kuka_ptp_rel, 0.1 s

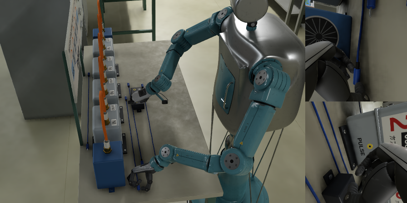R joints 48 39 -81 99 1 -80 55, 487 -257 51, 8 -53 -84, 99 15 0, 8, tips 17 30 107, 18 63 108, 7 43 74. L joints 34 33 -60 82 -5 -48 26, 539 254 0, 28 47 -84, -86 50 0, 12, tips 17 -27 106, 17 -66 107, 6 -43 75. Torso joints 338. Base. Camera 587 1148 1204, -10 -77 -63, -99 13 -1

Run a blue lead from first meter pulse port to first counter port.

R: GRIP(8.0)
L: PTP_REL {A1 -0.56, A2 -1.83, A3 1.10, A4 -0.43, A5 -1.82, A6 -3.58, A7 2.20}
L: GRIP(12.6)
